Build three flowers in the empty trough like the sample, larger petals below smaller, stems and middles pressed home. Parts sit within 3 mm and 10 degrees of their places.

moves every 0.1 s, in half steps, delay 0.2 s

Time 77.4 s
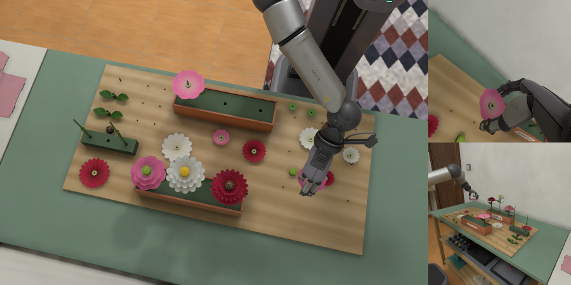C571 R555725305499600499454499411061t512503605i520577605m505577605r491535551e526654393

R400476589e438516582
R400478589e443522585
R400478589i499498500r500500499e451526588
R400478589e457534589
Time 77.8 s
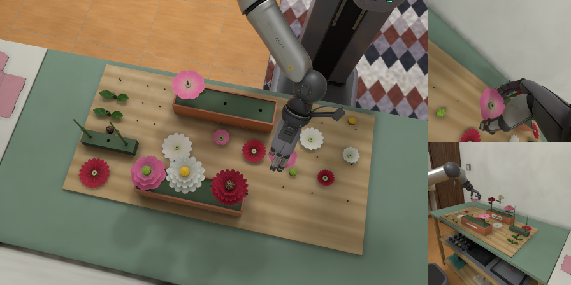C571 R535720321499600498454498411061t512503605i520577605m505577605r491535551e511653411

R399478591
R399478591500502498500
R399478591
R399478591
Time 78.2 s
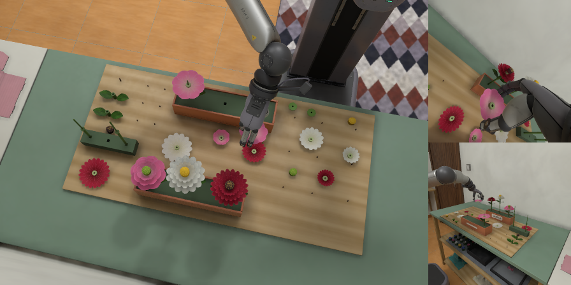C571 R517715335499600498454498411060t512503605i519576605m505576605r491535551e502659431

R401478591
R401478591
R402478589i501498501
R404478588
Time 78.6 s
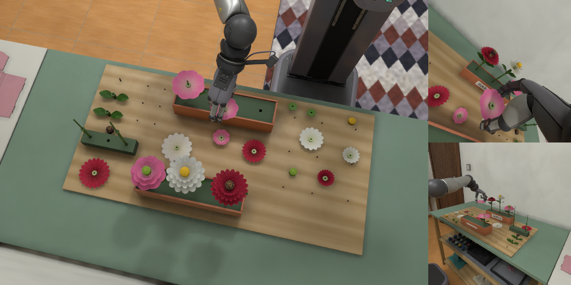C571 R499711349500600498454498411060t512504605i519576605m505576605r491535550e498674450

R414480579
R426484569i500498500
R442492556
R461504544
